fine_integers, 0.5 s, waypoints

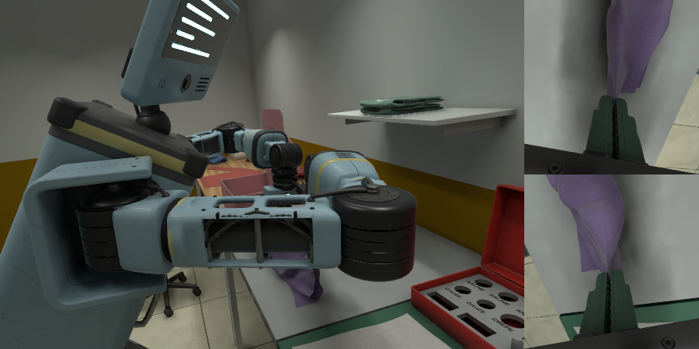R 432 -103 89, -13 2 -99, 99 -2 -13, 2. L 431 111 89, -12 1 -99, -99 1 12, 2. Base. Camera 149 -725 466, 26 94 -24, 95 -29 -10
43188,-10326,8941,-21732,-21213,1254,209,43106,11089,8890,21463,-21729,-1408,230,0,0,0

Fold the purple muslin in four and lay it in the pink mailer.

47541,-10299,5198,-21312,-20795,2045,0,47427,11001,5147,21046,-21318,-2188,514,-1,11,0
